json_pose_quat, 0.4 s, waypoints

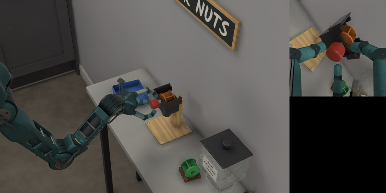R 627 -58 191, 89 -16 -43, 5 -89 45, 55, tips 0 -36 153, 31 18 152, -31 18 153. Base. Camera -126 -974 1343, 45 57 -69, 78 -62 0
{"arm": {"position": [0.627, -0.058, 0.191], "rotation": [0.185, 0.832, 0.142, 0.503], "gripper": 0.055, "thumb": [0.000, -0.036, 0.153], "index": [0.031, 0.018, 0.152], "middle": [-0.031, 0.018, 0.153]}, "base": [0.000, 0.000, 0.000]}

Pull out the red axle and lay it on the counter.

{"arm": {"position": [0.636, -0.059, 0.187], "rotation": [0.185, 0.832, 0.142, 0.504], "thumb": [0.000, -0.036, 0.152], "index": [0.031, 0.018, 0.153], "middle": [-0.031, 0.018, 0.152]}}
